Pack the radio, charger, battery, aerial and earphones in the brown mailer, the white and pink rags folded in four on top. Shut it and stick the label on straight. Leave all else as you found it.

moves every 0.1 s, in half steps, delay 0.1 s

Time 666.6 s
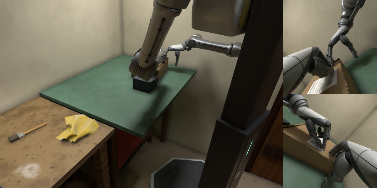C530 R556612576476596512414473544095t510496634i525607636m506607635r489607632e658568506 L538609567521578558473562427000t519449633i517440637m507452570r489454562e507569435

Rm498494500 L491504477t503476488i507535483
R501508499 L491502477t503476488i507536483
L493502476t502475487i507537482m500500499
R501510499 L493504476t502477489i507534484
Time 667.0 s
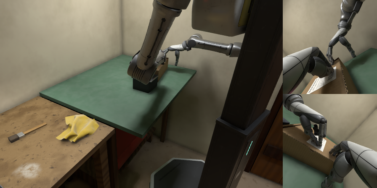C530 R556613576476596512414473544095t510496634i525607636m506607634r489607632e658568506 L536609562521578558473562427000t519449633i517440637m507452570r489454562e506570431

L491504477t502479490i506532486m500500499
Rm499494502 L490504479t502479490m500500501
Ri500500499 L487504482t502480490i506531486
L484504487t502480490r500500501
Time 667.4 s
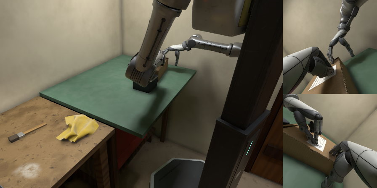C530 R556613576476596512414473544095t510496634i525607636m506607635r489607632e658568506 L534609558521578558473562427000t519449633i517440637m507452570r489454562e503571426

L480504494t502480490
L477502500t503476488i507535483
Ri500500501 L476502504t503475487i508536482r500500499
Rm499494502 L477502509t502475487i507536482m500500499
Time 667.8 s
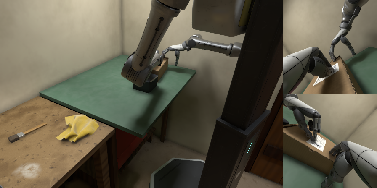C530 R556612576476596512414473544095t510496634i525607635m506607635r489607632e658568506 L530609558521578558473562427000t519449633i517440637m507452570r489454563e499569427

L477502509t502475487
Rm500495502 L479502507t503474487
L477502506t503474487
R503510497 L476502507t503475487
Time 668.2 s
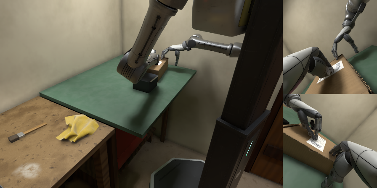C530 R556612576476596513415473544095t510496634i525607636m506607636r489607632e658568506 L526609560522578558473562427000t519449633i517440637m507452569r489454562e495567429

L477502509t502477489i506534484
L477502509t502478489i506533484
L477502506t502478489
L477502506t502478489m500500501
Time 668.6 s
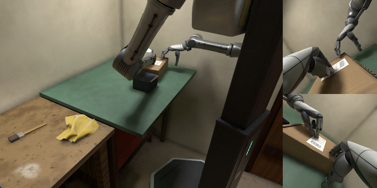C530 R556612576476596513415473544095t510496634i525607636m507607636r489607632e658568505 L521609562522578558473562427000t519449633i518440637m507452569r489454562e491564431

Rm499494501 L479502507t502476488i506535483
L479502507t503476487i507536482
L476502507t503476488i507536483m500500499
L476502507t503476488i507535483m500500499
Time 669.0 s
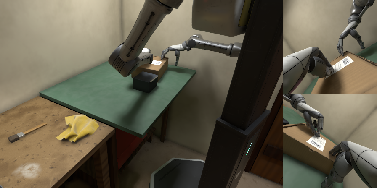C530 R556612576476596513415473544095t510496634i525607636m506607636r489607632e658568505 L517609563522578558473562427000t519448633i517440637m507452570r489454562e487561433

L479504510t502476488
R501510499 L483504511t502479490i506532485
L486504514t502478489i506533484m500500501
Rm500494501 L496504516t502477489i506534484
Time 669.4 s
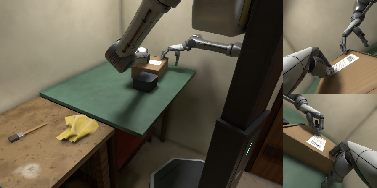C530 R556612576476596513415473544095t510496634i525607636m506607636r489607632e658568505 L513609566522578558473562427000t519448633i517440637m507452569r489454562e484558437

L502504516t503476487i507536482
Rm500494500 L503504511t503476487m500500499
L503504508t502476488i506536483m500500499
Lt503474486i508538481
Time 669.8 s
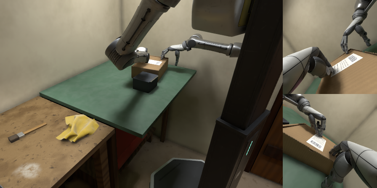C530 R556613577476596512415473544095t510496634i525607636m507607635r489607632e658568505 L513609569522578558473562427000t519448632i517440637m507452569r489454562e484557440

Lt503475487
Rm499493501 Lt502477489i506534484
Ri500500499 Lt502477488i507535483
Lt502477489i507534484
Rm499493502 Lt502477489
Lt502477488
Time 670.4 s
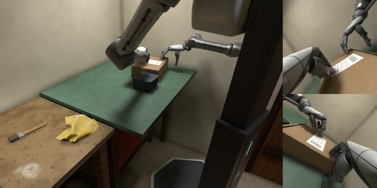C530 R556613576476596512415473544095t510496634i525607635m506607635r489607632e658568506 L513609569521578558473562427000t519449633i517440637m507452569r489454562e484557440

Lt502479490i506533485m500500501
Ri500500501 Lt502479490r500500501
Lt502478489
Lt502480490i506532485
Lt502480490
Lt502479490i506533485
Lt502475487i507536482
Lt502475487r500500499
Lt502476488i507535483m500500499
Lt502476487i507536482
Lt502476488
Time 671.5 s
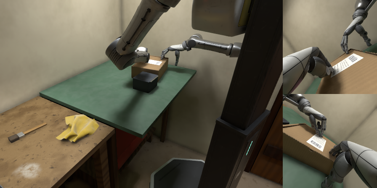C530 R556612577476596513415473544095t510496634i525607636m507607635r489607632e658568505 L513609569521578558473562427000t519448632i518440637m507452569r489454562e484557440

Rm500493501 Lt502476487
Lt502475487i507537482
Lt502475487
Lt502475487
Lt502477488i506535483
Lt502477488
Lt502477488i506535483
Lt503476487i507537482
Lt503475487
Lt503475487
Lt502476487i507536482
Lt502476488i507536483
Lt502476487i507536482
Lt502475487i507537482
Lt502476488i507536483
Rm499493502 Lt502475487i507537482
Lt503477488i507535483
Lt502478489i506534484
Rm499493501 Lt502477488i507535483
Lt502475487i507536482
Lt503475487
Lt502475487
Lt502475487
Lt502475487
Lt502475487
Lt502475487
Rm499493501 Lt502475487
Rm499493500 Lt502475487
Lt502475487
Lt502475487
Lt502475487
Lt502475487
R503508497t500497500i500503500m500496502r500503500 L501504499t502478489i506534484
R503506497t499494499i500507499m500500502r500506500 L501498499t498501500i502510497m500500503r500501503
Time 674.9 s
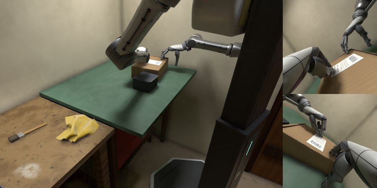C530 R556613576476596512414473544096t509495634i525608636m506607635r489608632e658568506 L513609569521578558473562427000t519449633i517440637m507452569r489454562e484557440

R503502497m500501502 L500488497t492539505i498470502m500501508r500502507
R501496499i500502499m499502501 L499478496t490557501i498453499m500502509r500502509
R501490499m499502501 L497468494t491556500i499455499m500500508
R500484497m499503500 L496470490t491557492i500470495m500500502
